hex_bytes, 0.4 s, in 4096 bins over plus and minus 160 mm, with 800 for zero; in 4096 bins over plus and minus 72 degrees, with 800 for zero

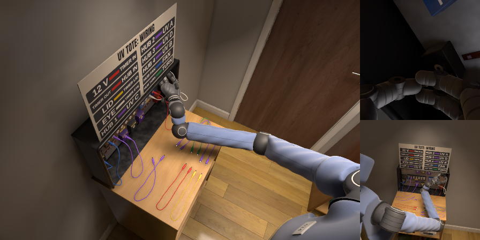R -19 845 971, -25 -7 97, -76 -60 -24, 0, tips 0 -9 159, 15 2 159, -15 4 159. Base. Camera 1132, 5 79 61, 100 -7 0

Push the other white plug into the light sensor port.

85B8487D78117FE7F5FF58008117F08008008008007EE7F5800800800
